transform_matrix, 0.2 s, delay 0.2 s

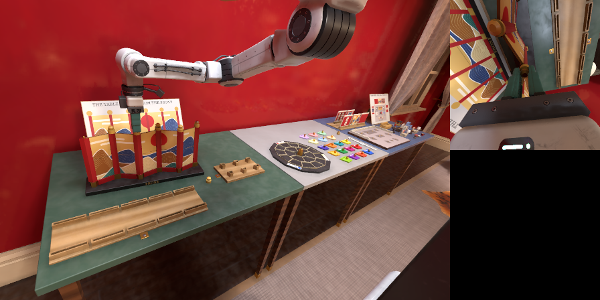R 731 333 241, 1 0 -100, -100 7 -1, 18. Base. Camera -22 456 570, 72 -51 -47, -52 -85 13
matrix: -0.070 -0.998 0.009 0.731 -0.998 0.070 -0.004 0.333 0.003 -0.009 -1.000 0.241; gripper: 0.018
base: 0.000 0.000 0.000

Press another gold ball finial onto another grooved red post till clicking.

matrix: -0.070 -0.998 0.007 0.731 -0.998 0.070 -0.005 0.332 0.005 -0.007 -1.000 0.230; gripper: 0.000
